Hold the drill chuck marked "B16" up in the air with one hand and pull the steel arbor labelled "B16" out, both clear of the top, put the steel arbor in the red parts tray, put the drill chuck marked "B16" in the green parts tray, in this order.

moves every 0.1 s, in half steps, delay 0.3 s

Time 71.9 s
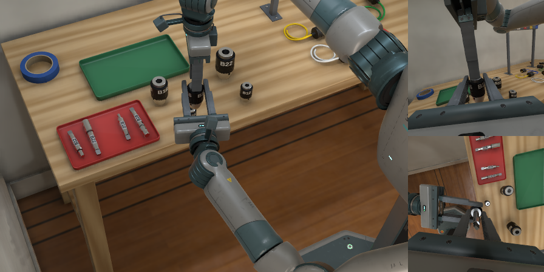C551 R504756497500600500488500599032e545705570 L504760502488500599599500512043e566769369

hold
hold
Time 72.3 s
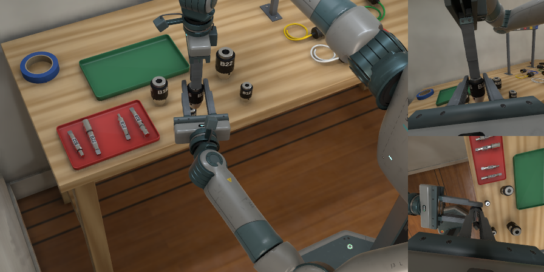C551 R504756497500600500488500599017e545705570 L504759502488500599599500512043e566769369

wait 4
R503398497 L501538499
R503314497 L503576500
R504306496 L503596497
R504356490
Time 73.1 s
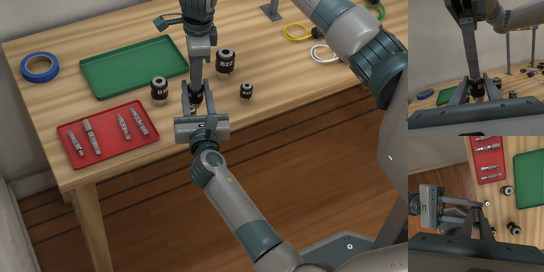C551 R504756497500600500488500599017e545705570 L504759502488500599599500512043e566769369

R503496503501500499500 L503490503499498499500
hold
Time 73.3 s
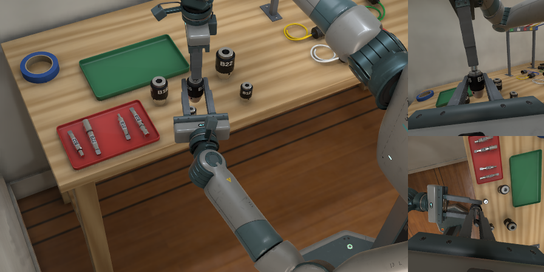C551 R504748498501600501489499599017e544701568 L504759502488498599599500512043e567771371

L503462503
R507504498
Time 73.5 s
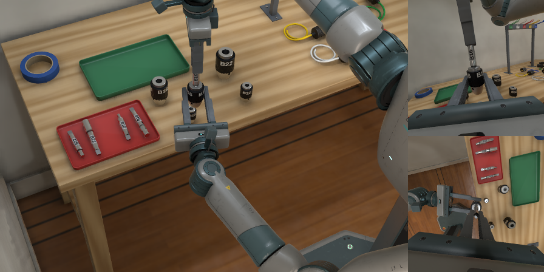C551 R504743497501600500488500599015e544699568 L504766502488497599599500512043e570776373

hold
R506512500
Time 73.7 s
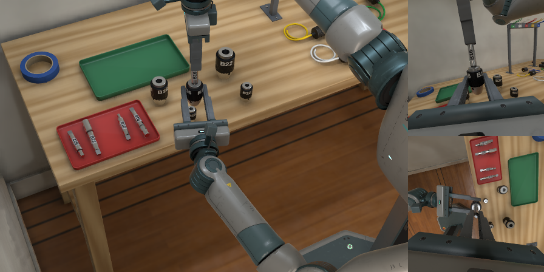C551 R504741498502600500488500599014e544698567 L503764502487499599599500513042e569774372

R506502500501500501500
R504490499500500503500
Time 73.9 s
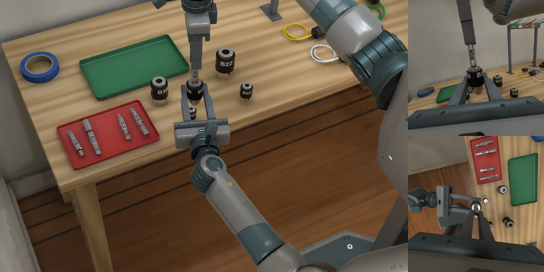C551 R504740497502600500488500599014e544697567 L503764502487499599599500513042e568773371

R504488499
hold
hold
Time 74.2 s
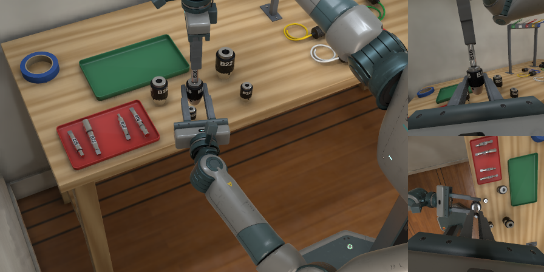C551 R504740498501600500488500599014e544697567 L503764502487499599599500513042e568773371

hold
R504500499501500501518
